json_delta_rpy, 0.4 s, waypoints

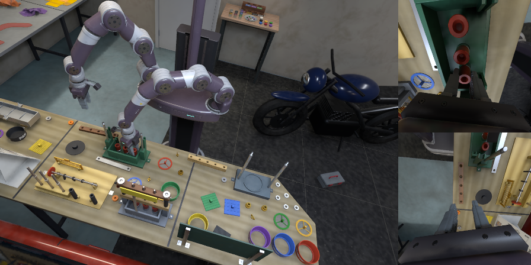R 267 -444 261, -1 1 -100, 96 27 -1, 36. L 330 -179 65, 4 14 -99, -97 26 0, 27. Base. Camera 976 208 1132, -64 -6 -77, -25 96 13

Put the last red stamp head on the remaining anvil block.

{"right": {"position": {"x": 5.6, "y": -0.1, "z": -3.7}, "rotation": {"roll": 0.8, "pitch": 0.3, "yaw": 9.8}}, "left": {"position": {"x": 0.6, "y": -0.4, "z": 13.4}, "rotation": {"roll": -0.1, "pitch": 0.1, "yaw": 0.0}, "grip": 0.45}, "base": {"forward": -0.2, "left": -0.2, "turn_left": 0.0}}
